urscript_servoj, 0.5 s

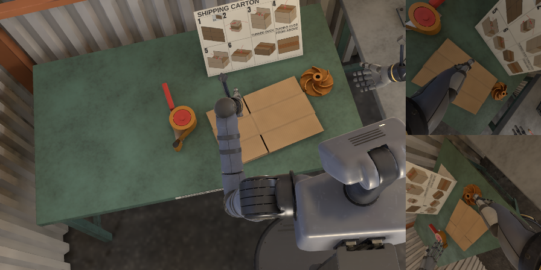R joints 22 22 -8 87 64 -83 83, 563 -148 240, -1 98 -21, 45 -18 -88, 28, tips 56 104 74, 26 141 101, 4 153 102, -17 145 98, -40 121 88. L joints 8 12 5 109 34 -90 96, 530 197 228, 32 -85 -43, -32 -52 79, 29, tips 57 -103 74, 26 -141 100, 5 -154 102, -17 -145 98, -40 -121 88. Torso joints 855. Base. Camera -196 253 1674, 38 9 -92, -5 -99 -12
servoj([0.3796, 0.3829, -0.1329, 1.5186, 1.1230, -1.4428, 1.4560]) # right
rq_move(181) # right
set_thumb([0.056, 0.104, 0.074]) # right
set_index([0.026, 0.141, 0.101]) # right
set_middle([0.004, 0.153, 0.102]) # right
set_ring([-0.017, 0.145, 0.098]) # right
set_little([-0.040, 0.121, 0.088]) # right
servoj([0.1475, 0.2083, 0.0924, 1.9012, 0.5971, -1.5638, 1.6746]) # left
rq_move(177) # left
set_thumb([0.057, -0.103, 0.074]) # left
set_index([0.026, -0.141, 0.100]) # left
set_middle([0.005, -0.154, 0.102]) # left
set_ring([-0.017, -0.145, 0.098]) # left
set_little([-0.040, -0.121, 0.088]) # left
set_torso([0.855])
set_base([0.000, 0.000, 0.0000])

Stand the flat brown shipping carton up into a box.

servoj([0.3898, 0.3810, -0.1379, 1.4976, 1.1286, -1.4514, 1.4488]) # right
rq_move(180) # right
set_index([0.027, 0.144, 0.097]) # right
set_little([-0.040, 0.123, 0.085]) # right
servoj([0.1565, 0.2084, 0.0875, 1.8768, 0.6064, -1.5681, 1.6653]) # left
rq_move(180) # left
set_thumb([0.057, -0.104, 0.074]) # left
set_index([0.027, -0.144, 0.097]) # left
set_middle([0.004, -0.153, 0.102]) # left
set_little([-0.040, -0.123, 0.085]) # left
